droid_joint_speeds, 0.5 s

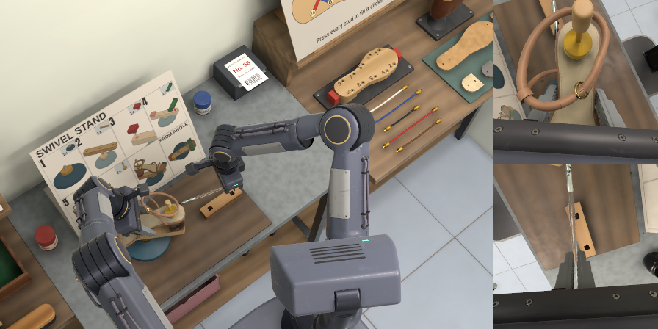R joints 18 43 28 99 -50 55 -38, 484 -200 944, 0 -1 -100, 97 -25 1, 4. L joints -12 61 -5 72 16 60 64, 527 11 927, -23 -45 -87, -89 46 0, 52. Torso joints 588. Base. Camera -161 325 2590, 35 -32 -88, -62 -78 4

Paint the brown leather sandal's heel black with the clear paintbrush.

[-0.03, -0.12, -0.05, 0.21, 0.03, -0.11, 0.27, 1.00, 0.00, 0.00, 0.00, 0.01, 0.00, 0.00, 0.00, 0.70, 0.000, 0.000, 0.000, 0.000]
